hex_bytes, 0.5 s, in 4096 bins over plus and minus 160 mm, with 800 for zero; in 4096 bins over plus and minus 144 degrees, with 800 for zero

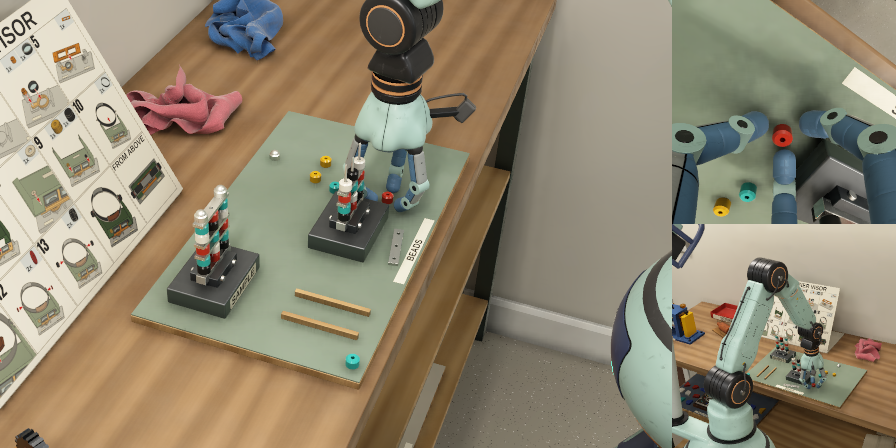R 96 788 1061, 1 100 0, -32 0 -95, 27, tips 0 -21 146, 19 11 146, -18 11 146. Base. Camera 815, 2 62 78, 100 -4 0

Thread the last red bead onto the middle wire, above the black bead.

800800800800800800E8A80085C80D7A77CC8018537C4801800800800
